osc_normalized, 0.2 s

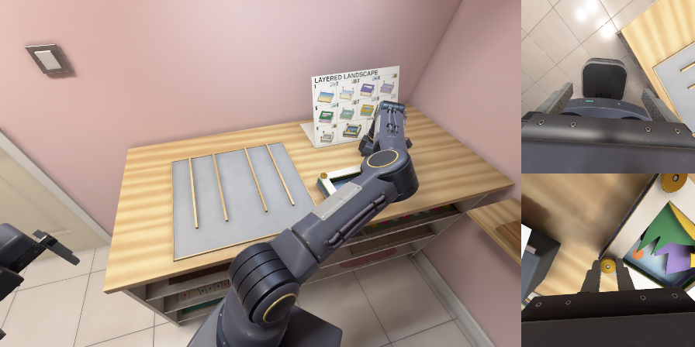R -93 -792 74, -1 0 -100, 15 99 0, 23. L 376 -12 292, 0 0 -100, 0 -100 0, 110. Base. Head -64 48. Camera 4 -74 692, 29 -61 -74, -90 -43 0

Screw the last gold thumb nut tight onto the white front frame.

[0.002, 0.001, 0.000, 0.002, -0.011, -0.015, 0.32, 0.000, 0.000, 0.000, 0.000, 0.000, 0.000, -1.00, 0.000, 0.000, 0.000, 0.000, 0.000]
